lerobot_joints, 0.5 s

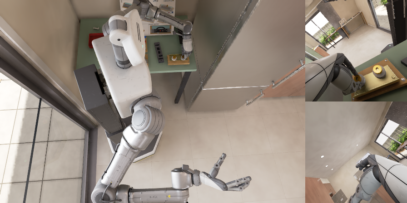R joints -52 30 43 131 -115 -12 -113, 312 -531 470, 96 24 13, 18 -91 37, 104, tips 9 -10 133, 25 112 135, 7 113 135, -11 113 131. L joints 40 54 -57 90 101 -61 -72, 558 259 55, 0 0 -100, 17 99 0, 8, tips 16 -34 134, 16 -69 135, 7 -49 68, -11 -46 60. Torso joints 899. Base. Camera -22 -415 1263, 16 32 -93, 92 -39 2
{"right_j1.pos": -51.6, "right_j2.pos": 29.7, "right_j3.pos": 43.2, "right_j4.pos": 130.5, "right_j5.pos": -114.6, "right_j6.pos": -11.6, "right_j7.pos": -113.4, "right_grip.pos": 100, "right_thumb_x.pos": 8.8, "right_thumb_y.pos": -9.9, "right_thumb_z.pos": 133.1, "right_index_x.pos": 24.9, "right_index_y.pos": 112.2, "right_index_z.pos": 134.9, "right_middle_x.pos": 6.5, "right_middle_y.pos": 112.7, "right_middle_z.pos": 135.3, "right_ring_x.pos": -11.4, "right_ring_y.pos": 113.1, "right_ring_z.pos": 131.3, "left_j1.pos": 39.6, "left_j2.pos": 53.6, "left_j3.pos": -56.5, "left_j4.pos": 90.5, "left_j5.pos": 100.6, "left_j6.pos": -61.2, "left_j7.pos": -72.4, "left_grip.pos": 8, "left_thumb_x.pos": 15.9, "left_thumb_y.pos": -34.3, "left_thumb_z.pos": 133.8, "left_index_x.pos": 16.3, "left_index_y.pos": -69.0, "left_index_z.pos": 134.8, "left_middle_x.pos": 7.0, "left_middle_y.pos": -48.7, "left_middle_z.pos": 67.6, "left_ring_x.pos": -11.2, "left_ring_y.pos": -46.5, "left_ring_z.pos": 60.1, "t1.pos": 898.6, "forward.pos": 0.0, "left.pos": 0.0, "turn_left.pos": 0.0}

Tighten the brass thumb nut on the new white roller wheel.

{"right_j1.pos": -51.7, "right_j2.pos": 29.7, "right_j3.pos": 43.2, "right_j4.pos": 130.5, "right_j5.pos": -114.6, "right_j6.pos": -11.7, "right_j7.pos": -113.3, "right_grip.pos": 100, "right_thumb_x.pos": 8.8, "right_thumb_y.pos": -9.9, "right_thumb_z.pos": 133.1, "right_index_x.pos": 24.9, "right_index_y.pos": 112.2, "right_index_z.pos": 134.9, "right_middle_x.pos": 6.5, "right_middle_y.pos": 112.7, "right_middle_z.pos": 135.4, "right_ring_x.pos": -11.4, "right_ring_y.pos": 113.1, "right_ring_z.pos": 131.4, "left_j1.pos": 39.6, "left_j2.pos": 53.6, "left_j3.pos": -56.5, "left_j4.pos": 90.5, "left_j5.pos": 100.4, "left_j6.pos": -61.0, "left_j7.pos": -72.0, "left_grip.pos": 12, "left_thumb_x.pos": 15.5, "left_thumb_y.pos": -31.4, "left_thumb_z.pos": 133.6, "left_index_x.pos": 16.3, "left_index_y.pos": -71.0, "left_index_z.pos": 134.8, "left_middle_x.pos": 7.0, "left_middle_y.pos": -48.3, "left_middle_z.pos": 67.4, "left_ring_x.pos": -11.2, "left_ring_y.pos": -45.9, "left_ring_z.pos": 60.2, "t1.pos": 898.6, "forward.pos": 0.0, "left.pos": 0.0, "turn_left.pos": 0.0}
